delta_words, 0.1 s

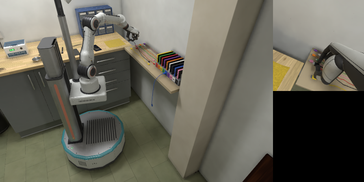R -44 752 1817, -2 99 16, 92 -5 38, 1, tips 24 50 155, 26 81 157, 9 63 89, -14 61 79, -31 59 73. Base. Camera 1728, -1 61 79, 100 1 0

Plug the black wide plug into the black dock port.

R right 4 up 52 near 16 cw 4 close 1t501512495i502489495m500500500r500500500l501499501
